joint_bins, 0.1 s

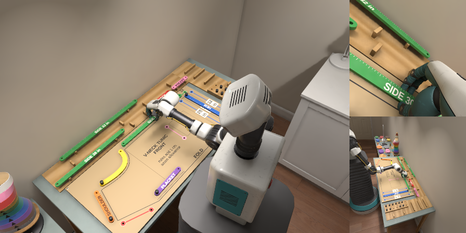R joints 22 17 76 12 -58 6, 566 -376 16, 4 0 -100, 99 -16 4, 19, tips 15 28 124, 24 62 125, 6 62 125, -10 43 56, -22 41 51. Torso joints 405. Base. Camera -65 522 1248, 32 -58 -75, -87 -48 0

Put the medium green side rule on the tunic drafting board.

128 128 128 128 128 128 12 128 122 129 129 130 128 128 130 129 128 128 128 128 128 128 128 128 128 128
